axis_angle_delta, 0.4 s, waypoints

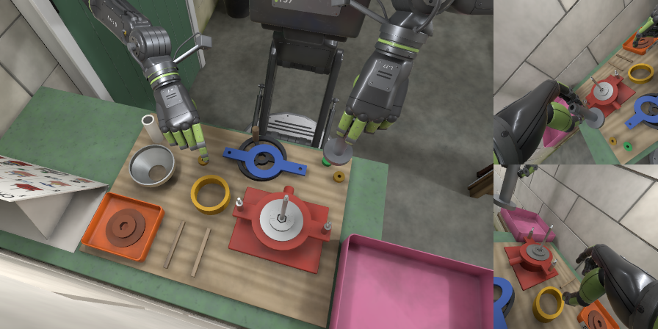R 483 -138 222, 26 31 -91, 76 52 39, 47, tips 15 5 123, 15 89 124, 6 44 74, -10 40 66, -21 39 59. L 430 142 321, 1 -1 -100, -98 18 -1, 15, tips 15 -33 124, 24 -63 125, 6 -63 126, -10 -43 56, -22 -42 51. Base. Camera 778 65 787, -43 -15 -89, -27 96 -3

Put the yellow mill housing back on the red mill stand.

right position: -0.4 -1.9 -10.7; rotation: 0.01 -0.96 -0.27 8.6; gripper: 4.6; thumb: 0.0 0.0 0.0; index: 0.0 0.0 0.0; middle: 0.0 0.0 -0.1; ring: 0.0 0.0 0.0; little: 0.0 0.0 0.0
left position: 8.4 -5.6 3.3; rotation: 0.67 0.28 0.69 0.7; gripper: 0.0; thumb: 0.3 -2.4 -0.9; index: -0.2 1.3 -0.4; middle: 0.0 1.1 -0.4; ring: 0.0 0.1 0.0; little: 0.0 0.0 0.0
base: 0.0 0.0 0.0
